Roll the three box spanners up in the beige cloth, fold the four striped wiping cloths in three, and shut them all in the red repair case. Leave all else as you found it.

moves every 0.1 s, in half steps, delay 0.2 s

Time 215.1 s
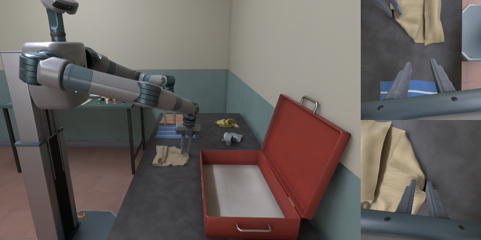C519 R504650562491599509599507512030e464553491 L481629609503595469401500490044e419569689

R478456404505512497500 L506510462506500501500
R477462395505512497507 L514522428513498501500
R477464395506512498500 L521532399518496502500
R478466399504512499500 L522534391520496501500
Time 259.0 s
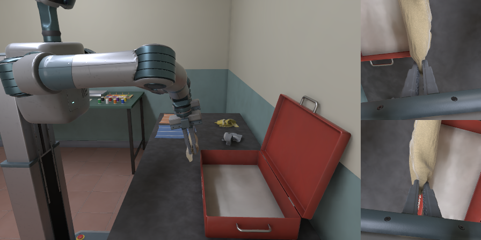C519 R511619488521598502598479496010e482519409 L514619537521598496402521504008e463568615

B502495500
B502495500
B502495500
B501496500
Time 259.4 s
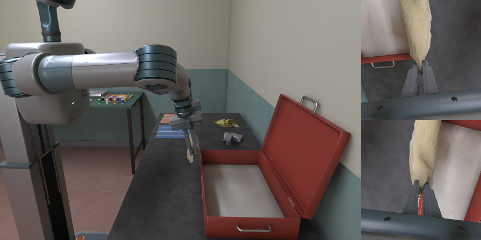C519 R512618486521598502598479496010e482519407 L514619535521598496402521504008e464568613

B501497500
B501498500
B501498500
hold
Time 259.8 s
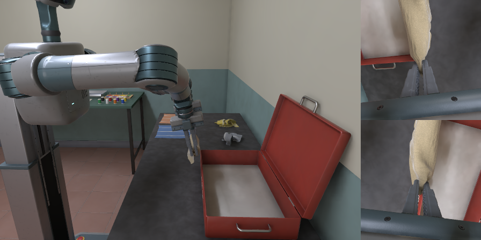C519 R513618484521598503598479496010e483519406 L515619533521598496402521504008e464568611

hold
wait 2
R502498496 L502498496
R525498488499500496500 L524498486499500496500
R551498475500500490500 L551496475500500490500
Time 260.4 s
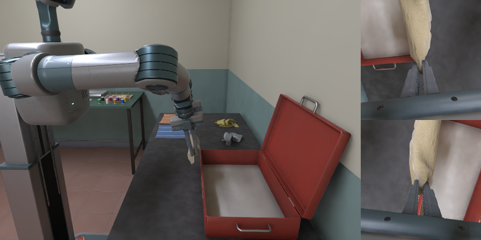C519 R513618484521598502598479496010e483519405 L515619533521598496402521504008e465568611

R571498466500500486500 L571496466500500486500
R579498463499500484500 L577496464499500484500
R581496462499500484500 L579496463499500484500
R579496463499500484500 L579496463499500484500
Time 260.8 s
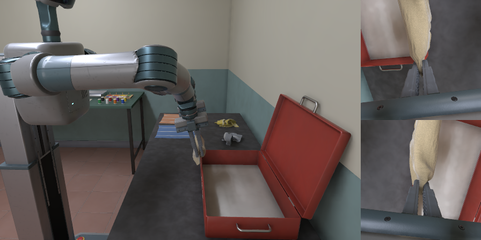C519 R522619480526597502597474496010e482520403 L524619529526597496403526504008e468568605

R579494463500502483500e497504488 L579496463499500484500
R579496463500500483500 L579496463499500484500
R582500464500500483500 L580500465499500481500
R582504464500500483500 L582504464499500481500
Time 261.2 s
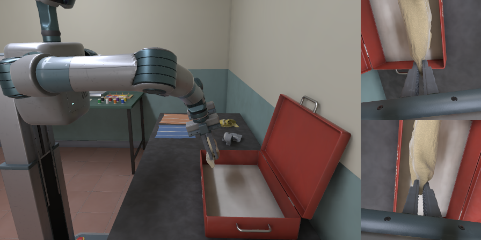C519 R536619475534594502594466496010e482521401 L538619523534594495406534504008e473567598

R583508463499500481500 L583506463499500481500
R583508463499500481500 L583506463498500479500
R583506463499500481500 L583506463498500479500
R582506464499500481500 L582506464498500479500
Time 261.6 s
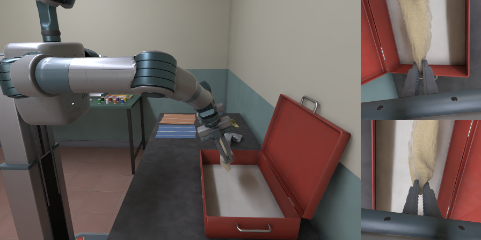C519 R550620469543590502590457496010e482524400 L552620517542590495410543504008e476568589

R582506464499500481500e504524509 L585506464498500479500
R580508465498500479500 L581508467498500479500
R570518474499500481500 L570518474499500481500
R556530486498500482500 L556530486499500481500
